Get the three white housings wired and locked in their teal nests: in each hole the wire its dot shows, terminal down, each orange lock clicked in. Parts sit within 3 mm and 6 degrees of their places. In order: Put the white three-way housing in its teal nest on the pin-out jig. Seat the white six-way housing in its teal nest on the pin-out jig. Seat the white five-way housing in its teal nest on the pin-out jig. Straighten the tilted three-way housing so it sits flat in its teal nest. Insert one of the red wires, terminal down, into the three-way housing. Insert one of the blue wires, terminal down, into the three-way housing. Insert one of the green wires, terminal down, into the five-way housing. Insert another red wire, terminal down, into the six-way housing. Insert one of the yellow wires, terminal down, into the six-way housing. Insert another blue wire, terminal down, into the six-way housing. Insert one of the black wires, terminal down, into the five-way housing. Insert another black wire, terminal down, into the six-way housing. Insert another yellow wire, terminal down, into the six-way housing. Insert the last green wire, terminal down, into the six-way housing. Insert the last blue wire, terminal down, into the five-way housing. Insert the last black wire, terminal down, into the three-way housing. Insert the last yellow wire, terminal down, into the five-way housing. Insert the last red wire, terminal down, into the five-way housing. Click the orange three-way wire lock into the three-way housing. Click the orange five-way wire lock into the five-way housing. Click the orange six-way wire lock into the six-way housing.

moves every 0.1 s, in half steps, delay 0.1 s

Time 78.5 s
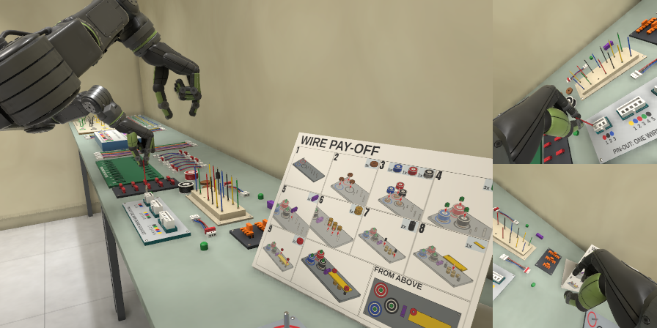C515 R469529460500600500590500543020t515522624i515571625m507544574r490540566l479540559e438507378 L422575553503600499409502458000t515463625i517449626m506456571r490460563l479461557e332542582

L497508499
L497510499
L497508499
hold
hold
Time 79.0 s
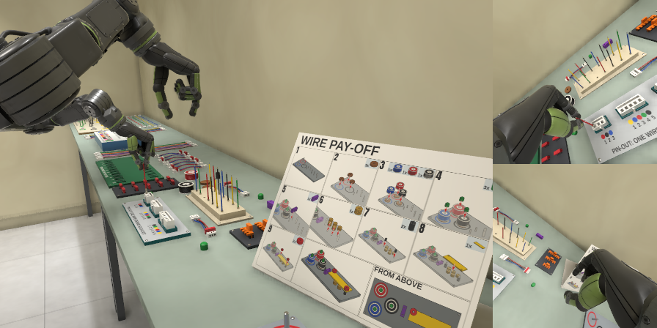C515 R469529460500600500590500543020t515522624i515571625m507544574r490540566l479540559e438507378 L422578553503600499409502458000t515463625i517449626m506456571r490460563l479461557e332543582

hold
L499510498t501497499
L499522498t500501500
L500520500t500502500i500498501
L498510501t500504500i499495501
L497498499t500508499i498485501m500500501r500500501l500500501
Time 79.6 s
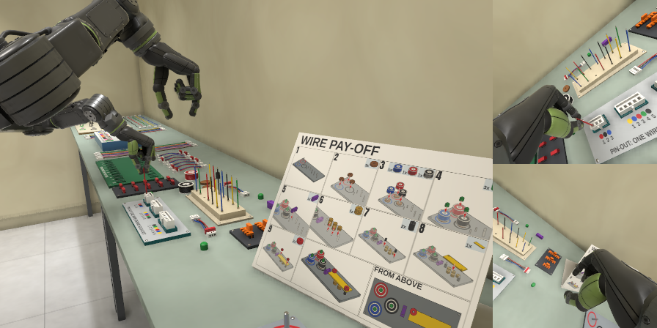C515 R469529460500600500590500543020t515522624i515571625m507544574r490540566l479540559e438507378 L422582553503600499409502458000t515466625i517449626m506456571r490460563l479461557e331544582

L497486499i498487500m500500502r500500502l500500502
L499470498t500501499i499492499m500500503
L502458499i500498499
L514460503t500497500i500501500r500500501
L527470508l500500501e526488496
